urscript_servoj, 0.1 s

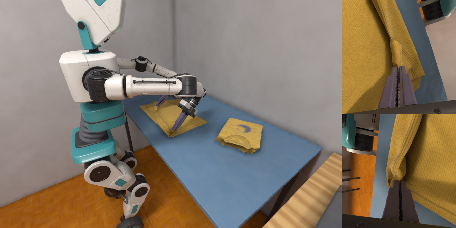R joints 86 22 -115 66 -56 101 -54, 373 -182 34, -71 -5 -71, 70 5 -71, 2. L joints 84 2 -116 43 -61 111 -72, 417 141 43, -66 26 -70, -66 26 71, 4. Torso joints 330. Base. Camera 16 -824 555, 41 77 -50, 87 -48 -4
servoj([1.4957, 0.3837, -1.9998, 1.1511, -0.9703, 1.7641, -0.9483]) # right
rq_move(251) # right
servoj([1.4639, 0.0400, -2.0168, 0.7499, -1.0725, 1.9439, -1.2619]) # left
rq_move(248) # left
set_torso([0.330])
set_base([0.000, 0.000, 0.0000])

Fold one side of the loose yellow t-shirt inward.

servoj([1.4959, 0.3836, -1.9998, 1.1510, -0.9703, 1.7640, -0.9474]) # right
rq_move(255) # right
servoj([1.4640, 0.0416, -2.0161, 0.7518, -1.0726, 1.9424, -1.2621]) # left
rq_move(249) # left
